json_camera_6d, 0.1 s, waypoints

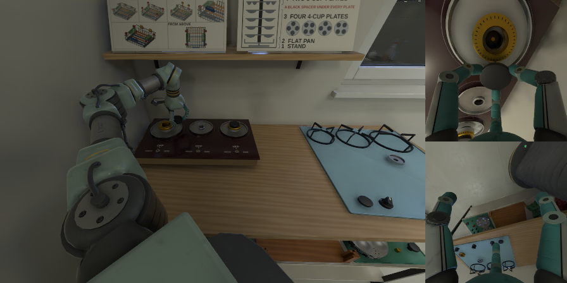R 452 277 68, 0 76 64, -64 -50 59, 142, tips 0 -82 147, 71 41 147, -71 41 147. L -186 -118 805, -8 62 78, -75 -55 36, 54, tips 0 34 146, 30 -18 146, -30 -18 146. Base. Head 50 40. Camera 560, 0 -76 -65
{"right": {"position": [0.452, 0.277, 0.068], "rotation": [-0.772, 0.410, -0.487, -0.636, -0.497, 0.590], "gripper": 0.142, "thumb": [0.000, -0.082, 0.147], "index": [0.071, 0.041, 0.147], "middle": [-0.071, 0.041, 0.147]}, "left": {"position": [-0.186, -0.118, 0.805], "rotation": [-0.655, 0.556, -0.512, -0.751, -0.551, 0.363], "gripper": 0.054, "thumb": [0.000, 0.034, 0.146], "index": [0.030, -0.018, 0.146], "middle": [-0.030, -0.018, 0.146]}, "base": [0.000, 0.000, 0.000], "head": [0.881, 0.700]}

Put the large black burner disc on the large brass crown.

{"right": {"position": [0.453, 0.278, 0.068], "rotation": [-0.771, 0.411, -0.486, -0.636, -0.498, 0.589], "gripper": 0.142, "thumb": [0.000, -0.082, 0.147], "index": [0.071, 0.041, 0.147], "middle": [-0.071, 0.041, 0.147]}, "left": {"position": [-0.188, -0.120, 0.807], "rotation": [-0.654, 0.555, -0.515, -0.753, -0.548, 0.365], "gripper": 0.040, "thumb": [0.000, 0.022, 0.142], "index": [0.012, -0.009, 0.140], "middle": [-0.012, -0.009, 0.140]}, "base": [-0.001, 0.000, 0.001], "head": [0.878, 0.700]}
